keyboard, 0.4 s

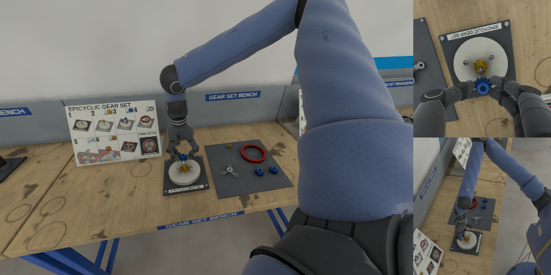R -108 503 525, 1 100 0, -100 1 8, 30, tips 0 -27 176, 15 26 178, -15 25 178. Head -33 37. Camera 587, 0 60 80, 100 0 0

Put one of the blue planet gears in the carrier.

> a1 f10 x15
